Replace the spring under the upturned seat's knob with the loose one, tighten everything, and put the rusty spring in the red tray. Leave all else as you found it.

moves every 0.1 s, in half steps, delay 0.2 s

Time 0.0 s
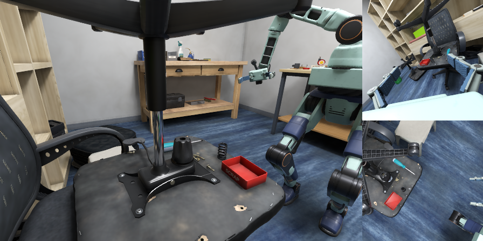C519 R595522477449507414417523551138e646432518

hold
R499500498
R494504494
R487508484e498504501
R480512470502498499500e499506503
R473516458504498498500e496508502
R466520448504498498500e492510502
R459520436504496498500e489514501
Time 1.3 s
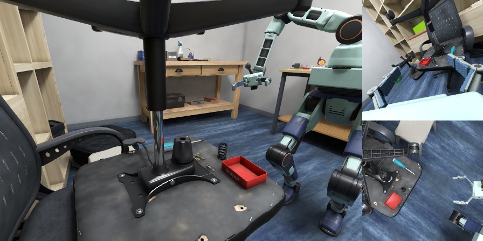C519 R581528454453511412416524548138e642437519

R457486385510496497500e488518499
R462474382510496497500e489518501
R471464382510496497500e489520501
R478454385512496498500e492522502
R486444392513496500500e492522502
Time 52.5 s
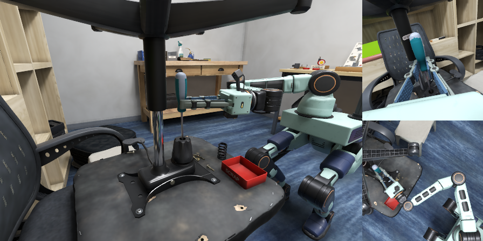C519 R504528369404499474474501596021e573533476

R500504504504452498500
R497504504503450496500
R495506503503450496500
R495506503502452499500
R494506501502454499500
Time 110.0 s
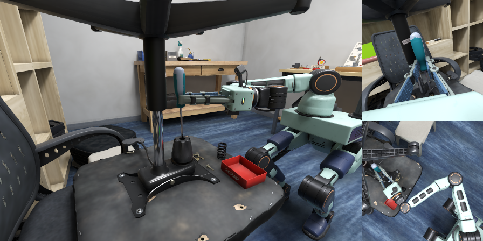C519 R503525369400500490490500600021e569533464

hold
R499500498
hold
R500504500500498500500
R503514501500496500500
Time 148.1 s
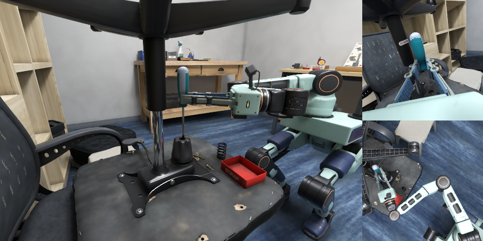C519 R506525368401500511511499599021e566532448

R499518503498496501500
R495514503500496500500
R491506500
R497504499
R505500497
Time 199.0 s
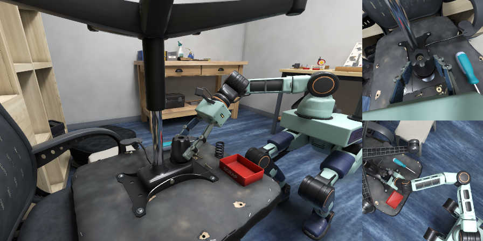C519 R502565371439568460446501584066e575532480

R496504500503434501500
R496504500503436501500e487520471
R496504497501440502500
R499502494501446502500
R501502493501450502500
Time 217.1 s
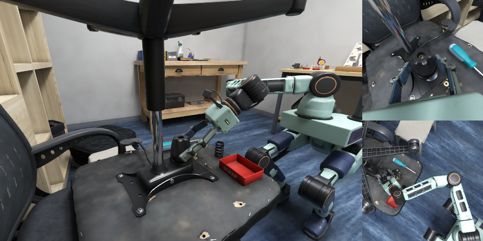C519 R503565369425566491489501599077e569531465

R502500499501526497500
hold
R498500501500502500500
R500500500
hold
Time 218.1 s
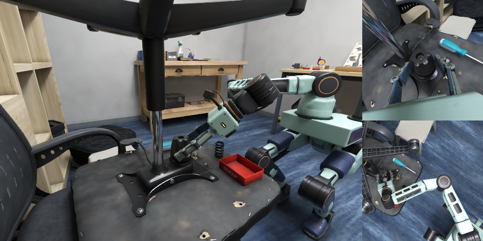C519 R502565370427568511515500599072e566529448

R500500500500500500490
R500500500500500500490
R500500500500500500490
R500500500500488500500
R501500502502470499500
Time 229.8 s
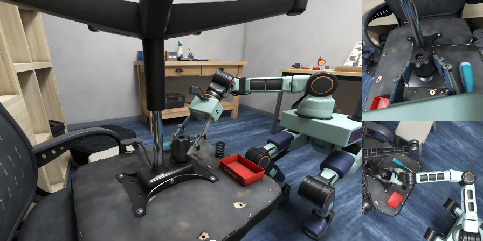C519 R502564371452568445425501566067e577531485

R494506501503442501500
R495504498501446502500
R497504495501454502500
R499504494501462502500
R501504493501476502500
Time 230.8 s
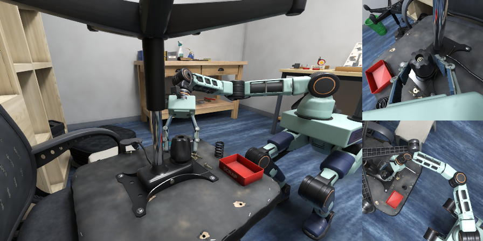C519 R501565371498568427400500503077e572535473

R501502502498518501500
R503502501498532501500e521514543
R503502501496544500500
R503500501496552500500
R504502500496556502500
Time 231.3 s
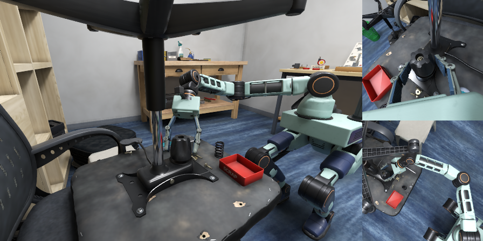C519 R501565371485568428402500520077e574536478

R505500497496558502500e514476531
R505502497496562500500
R505500497497564499500e489488483
R503498496498566501500
R499498498500568500500
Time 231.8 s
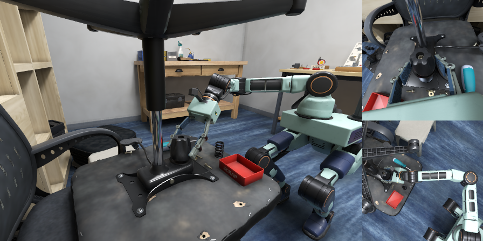C519 R502565371448565445427500569077e579532488

R499496498499566498500e461492414
R498498496501564497500
R498498496501562497500
R501498497501558497500
R499500498500548496500e483496407
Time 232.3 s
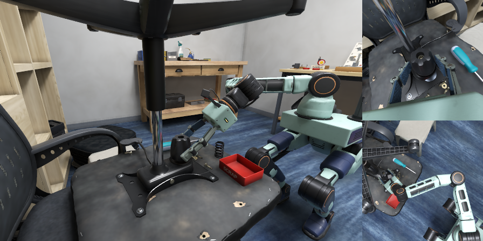C519 R503565370426566485480500598077e570530470

R501500497500540496500
R502500499501526497500
hold
hold
hold
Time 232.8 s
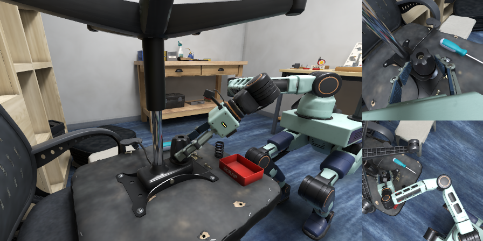C519 R503565369428568511516500599077e566527449

R498500501
R496500505500500500460
R497500504500500500460
R500500500500500500460
R500500500500500500460
R500500500500500500490
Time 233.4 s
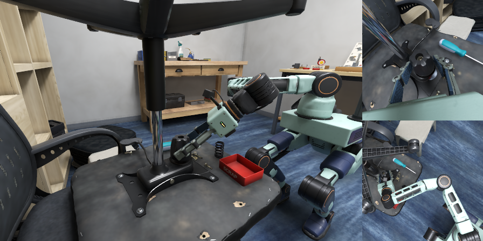C519 R502565370428568511516500599068e566527449

R500500500500500500490
R500500500500496500490
R501500502500484500500
R501500502500468500500
R501500502502454499500
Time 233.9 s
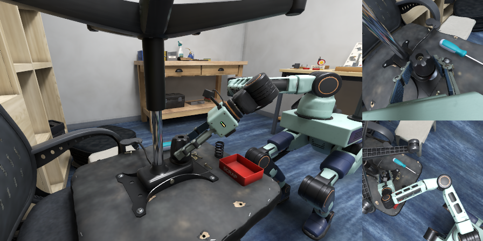C519 R502565370427568510514500599067e566527449

R501502502502448499500e519512587
R499502503502444499500
R499502503502440499500
R499504503502438499500e531514576
R499504503503436501500
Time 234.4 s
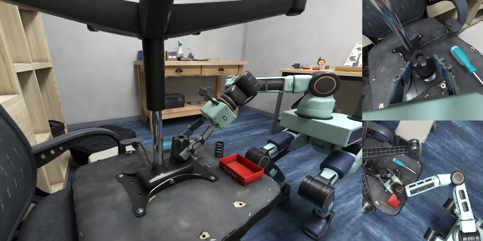C519 R502565370430568480473500596067e570529470

R499504503503434501500e525504552
R498504501503434501500
R496504502503438501500e506514506
R495504503503440501500
R494504501503446501500
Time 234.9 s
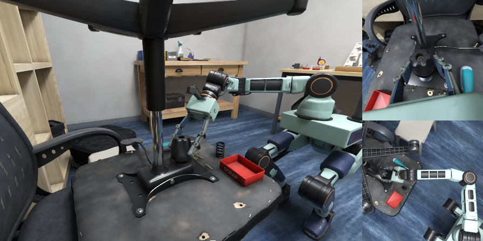C519 R502564371458568440418501557067e578531486

R496504500503448501500e478514455
R496504497503454501500
R500502496501462502500
R502502495501478502500
R502502495501494502510
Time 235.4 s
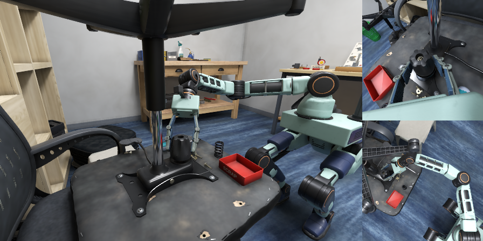C519 R501564372492568427401501512067e574535478

R502502495501498502500
hold
hold
R500502500500502500500
R501502502500516500500
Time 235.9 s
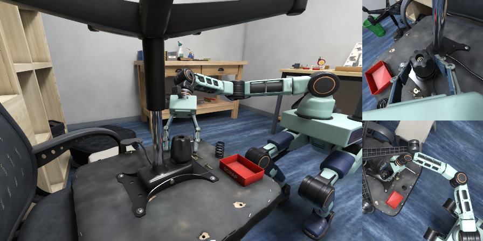C519 R501564371496568427400500506077e573535474

R501502502498532501500
R503500501496544502500e526506554
R504502500496550502500
R506500499496556502500
R506500499496560500500e511474526
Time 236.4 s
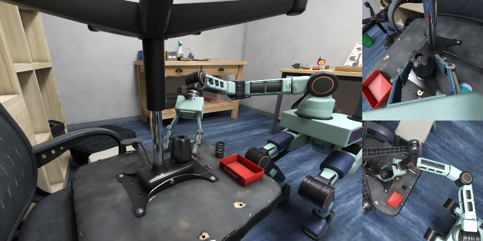C519 R501565371476567430405499531077e576536482

R505500497497562499500
R503502496498566501500e484488474
R503498496498568501500
R499498498497566499500
R498496496499564498500e463488418
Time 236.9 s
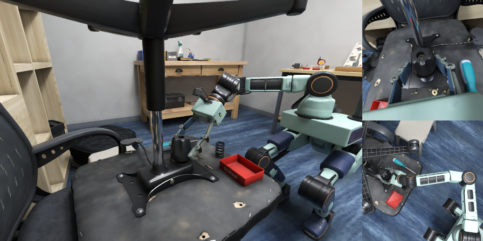C519 R503566370440566454438499579077e577530486

R498498496501564497500
R499498498501560497500e469492399
R501498497501556497500
R501500497501548497500
R501500497501540497500
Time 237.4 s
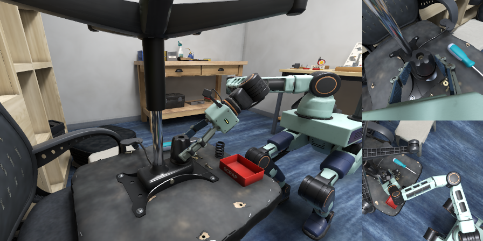C519 R503565370426567493492501600077e568528464

R499500498501524497500
hold
hold
hold
R499500503
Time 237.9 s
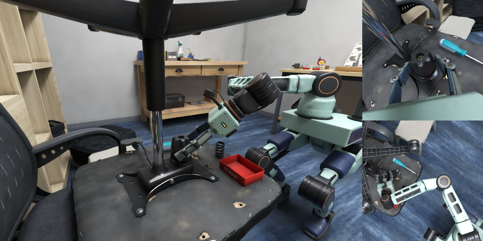C519 R503565369428568512516500599077e566526448

R497500504500500500460
R498500501500500500460
R500500500500500500460
R500500500500500500460
R500500500500500500490
R500500500500500500490
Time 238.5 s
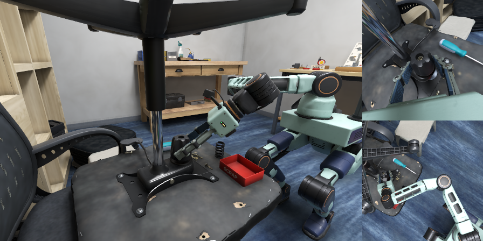C519 R503565370428568512516500599067e566526448

R500500500500496500490
R501500502500482500500
R501500502500468500500
R499502503500456500500e512510575
R499502503502450499500
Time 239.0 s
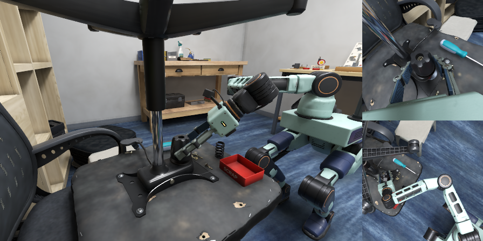C519 R503565370427568507510500599066e566526452

R499502503502444499500
R499504503502440499500e530516586
R499504503502438499500
R499504503504436498500
R499506503504436498500e524504550
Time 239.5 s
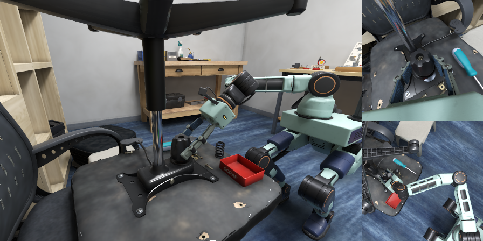C519 R502564370432568471461500592066e572529475

R497506504503436501500
R496506502503440501500e506518508
R495504503503442501500
R494504501503444501500
R496504500503448501500e482520457
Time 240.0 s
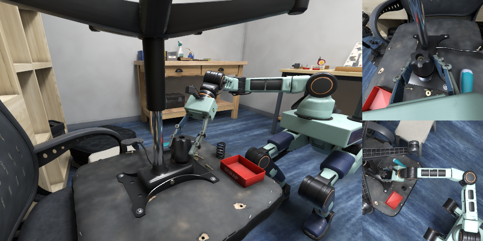C519 R502564371462568438415501553066e578532486

R496504497501456502500
R498504496501462502500
R500504496501478502500
R500504496501492502511
hold
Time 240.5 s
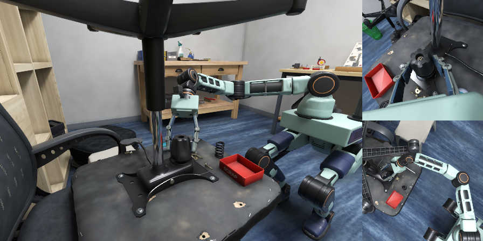C519 R501564371494568427400501509066e573535476

hold
R502500499
R502500499500504500500
R501502502500518500500
R501504502498532501500
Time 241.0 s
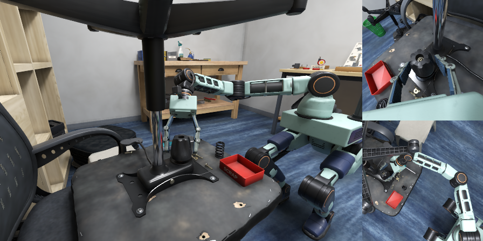C519 R501565371496568427400500506077e573535474

R503500501496542502500
R504500500494550501500e524494550
R506500499494556501500
R506502499496560502500e511476526
R505500497496560502500
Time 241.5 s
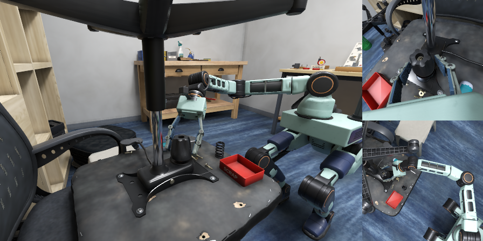C519 R501565371472566431407499537077e578535485

R503500496496562502500e487488480
R501498497497564499500
R499498498499566498500e465500430
R498496496501566497500
R500498496501564497500
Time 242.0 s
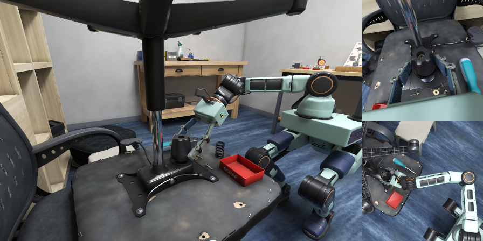C519 R503565370438564456442500582077e576530484

R499498498501560497500
R499500498500556496500
R501500497502550495500e483494407
R501498497502540495500
R501500497501524497500
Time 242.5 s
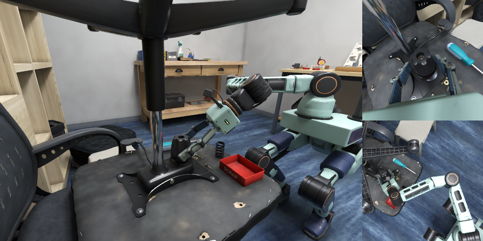C519 R503565369425566496496501600077e567527459

R500500500
hold
hold
R498500501
R496500505500500500460
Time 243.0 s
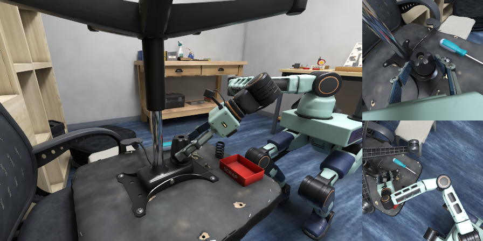C519 R503565369428568511515500599077e566527448

R497500504500500500460
R500500500500500500460
R500500500500500500460
R500500500500500500490
R500500500500500500490
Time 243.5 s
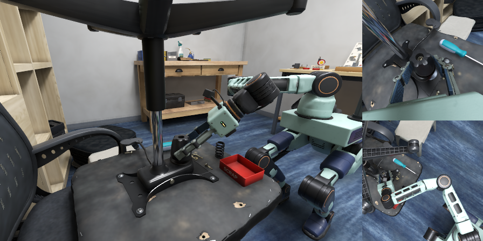C519 R503565370428568511515500599066e566527448

R500500500500498500490
R501500502500484500500
R501500502500468500500
R499502503500456500500
R499502503502450499500e518512585
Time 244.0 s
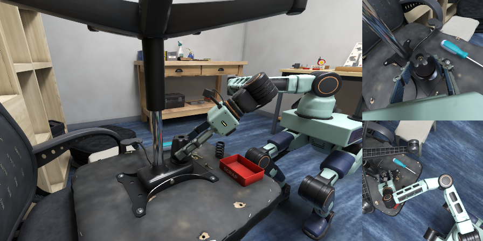C519 R503565370427568505507500600066e566527451

R499502503502444499500
R499502503502442499500
R499504503502438499500e532510582
R499504503502436499500e531512567
R499506503502436499500
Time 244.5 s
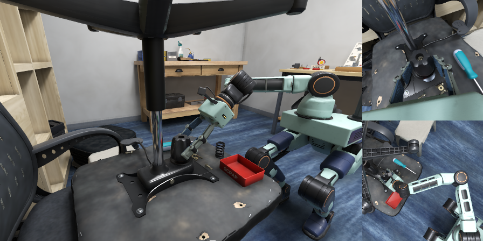C519 R502564370434568468457500590066e572529475

R497506504503438501500e518510529
R496506502503438501500
R495504503503440501500e496522488
R494504501503446501500
R496504500503450501500
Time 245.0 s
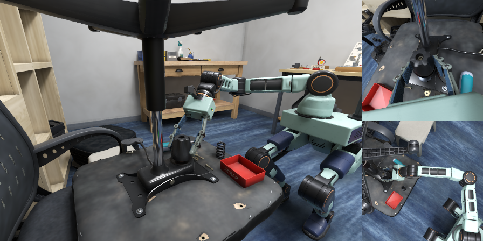C519 R502564371465568435412501548066e578532486

R496504497503456501500
R498504496501462502500
R500504496501478502500
R500504496501494502511
hold
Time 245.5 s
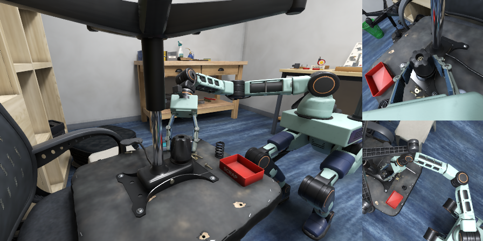C519 R501564371495568427400501507066e573535476

hold
hold
R500500500500502500500
R503500501500516500500
R503502501498532501500
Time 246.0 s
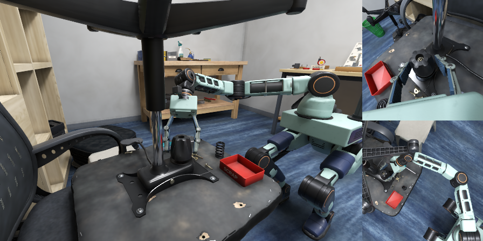C519 R501565371495568427400500507077e573535475

R503500501496544502500e524506550
R503502501496550500500
R504500500494554501500
R505500497496560502500e512474527
R507500496498562501500
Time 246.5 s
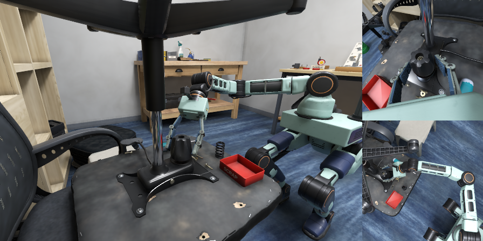C519 R501565371468566432409500542077e578535485

R504500495498564501500e484490474
R501498497498566501500
R499498498497568499500
R499496498499568498500
R498498496501564497500e462488398
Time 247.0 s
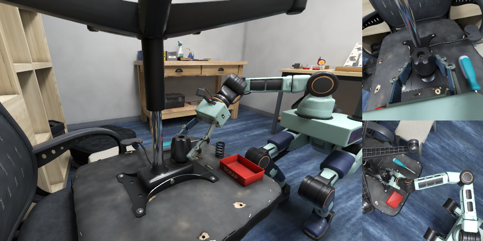C519 R503565370435565461448500585077e576531483

R498498496501560497500
R499500498500554496500
R501498497500548496500
R501500497501538497500
R502500499501522497500
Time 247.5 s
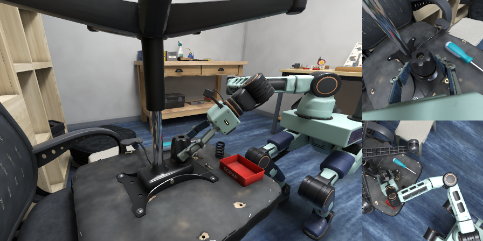C519 R503565369426567500501501600077e567527458

hold
R498500501
hold
hold
hold
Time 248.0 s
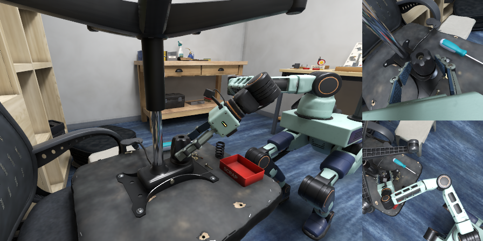C519 R503565369428568511515500599077e566526448

R498500501
R497500504500500500460
R497500504500500500460
R500500500500500500460
R500500500500500500460
R500500500500500500490
R500500500500500500490
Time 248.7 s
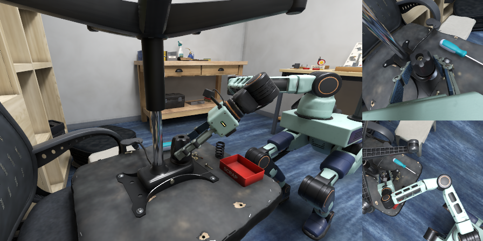C519 R503565369428568511515500599068e566526449

R500500500500498500490
R501500502500484500500e503510528
R501500502500468500500
R499500503502456499500
R499502503502450499500
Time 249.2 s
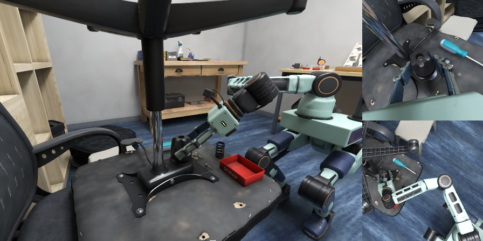C519 R503565370427568507510500599067e566527451

R499502503503444501500
R499502503503442501500e528516583
R499504503502440499500
R499504503504436500500
R499504503503436501500e525502552
